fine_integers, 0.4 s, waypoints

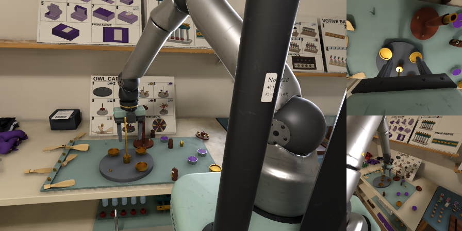R 474 319 898, 0 1 -100, 20 -98 -1, 64. Camera -304 291 1295, 92 -17 -36, -16 -99 4
47434,31865,89830,-31160,-3155,-10,6404

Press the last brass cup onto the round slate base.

45020,17853,89997,-31235,-2935,15,6404
